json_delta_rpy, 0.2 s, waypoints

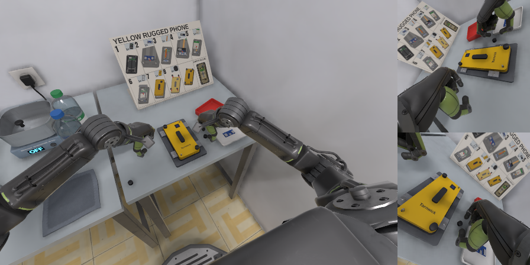R 481 -230 27, 1 -1 -100, 100 10 1, 15, tips 17 26 106, 17 68 107, 6 43 74, -10 40 66, -22 39 59. L 494 -8 44, 0 0 -100, -78 62 0, 14, tips 17 -27 107, 17 -68 108, 6 -43 74, -10 -40 66, -21 -39 59. Base. Head -23 49. Camera 94 -32 538, 60 -26 -76, -39 -92 0

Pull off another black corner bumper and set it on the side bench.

{"right": {"position": {"x": -0.2, "y": -0.1, "z": 0.0}, "thumb": {"thumb_x": -0.2, "thumb_y": -0.2, "thumb_z": 0.0}, "index": {"index_x": 0.0, "index_y": -0.2, "index_z": 0.0}, "middle": {"middle_x": -0.1, "middle_y": 0.0, "middle_z": 0.2}, "ring": {"ring_x": -0.1, "ring_y": 0.2, "ring_z": -0.8}, "little": {"little_x": 0.3, "little_y": 0.0, "little_z": 0.1}}, "left": {"position": {"x": 34.3, "y": -34.5, "z": -0.1}, "rotation": {"roll": 0.1, "pitch": -0.5, "yaw": 0.0}, "thumb": {"thumb_x": -0.2, "thumb_y": 0.3, "thumb_z": -0.6}, "index": {"index_x": 0.5, "index_y": -0.6, "index_z": -0.2}, "middle": {"middle_x": 0.0, "middle_y": -0.1, "middle_z": 0.2}, "ring": {"ring_x": -0.1, "ring_y": -0.2, "ring_z": -0.4}, "little": {"little_x": 0.2, "little_y": 0.1, "little_z": -0.7}}, "base": {"forward": -0.1, "left": 0.0, "turn_left": 0.0}}
